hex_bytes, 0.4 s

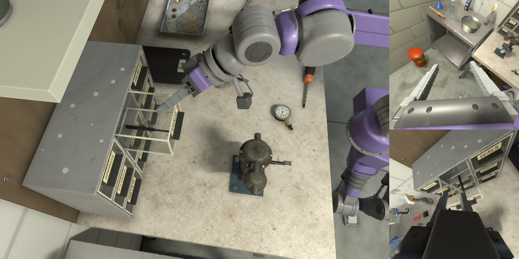R -84 500 311, -69 72 -7, 44 49 75, 30. L 746 481 -41, -72 62 -31, -55 -24 80, 80. Camera 836, -5 89 45, 100 5 0

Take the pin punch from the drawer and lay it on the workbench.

8368319B668B68D4F59EC800800800800800800000
